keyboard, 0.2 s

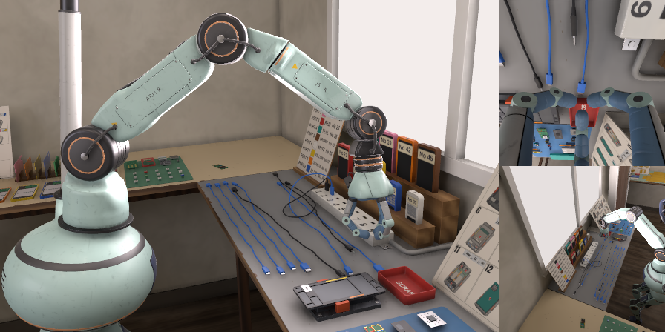R 254 447 909, 6 98 -20, 98 -10 -19, 17, tips 0 -17 133, 15 8 132, -15 8 133. Base. Camera 515, -1 29 96, 100 4 0

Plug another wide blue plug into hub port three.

> d3 f21 s9 k1 e2
